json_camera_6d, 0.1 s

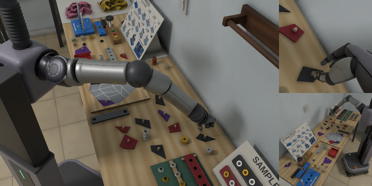R 285 154 1218, 0 73 68, 84 -37 39, 10, tips 12 24 105, 13 55 105, 6 37 62, -8 34 55. Base. Camera 1002, -1 -73 -68
{"arm": {"position": [0.285, 0.154, 1.218], "rotation": [-0.540, -0.573, 0.617, 0.842, -0.372, 0.392], "gripper": 0.010, "thumb": [0.012, 0.024, 0.105], "index": [0.013, 0.055, 0.105], "middle": [0.006, 0.037, 0.062], "ring": [-0.008, 0.034, 0.055]}, "base": [0.000, 0.000, 0.000]}

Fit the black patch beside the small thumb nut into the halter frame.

{"arm": {"position": [0.296, 0.170, 1.220], "rotation": [-0.469, -0.598, 0.650, 0.883, -0.324, 0.339], "gripper": 0.010, "thumb": [0.013, 0.023, 0.105], "index": [0.013, 0.055, 0.105], "middle": [0.006, 0.037, 0.062], "ring": [-0.009, 0.034, 0.055]}, "base": [0.000, 0.000, 0.000]}
